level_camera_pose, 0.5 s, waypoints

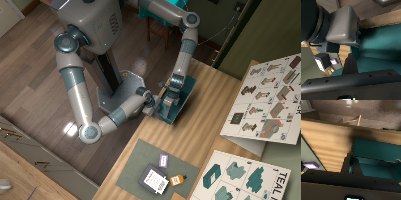R 55 1122 313, 40 87 -27, 53 2 85, 9. L 81 1058 301, -18 85 -50, 46 52 72, 0. Base. Camera 2053, -1 93 36, 100 1 0
R514781328540587473553502585009 L520765325482585450546552572000 B500500500

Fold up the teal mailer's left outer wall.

R514784328537588471553505584000 L521772325483586452547550573000
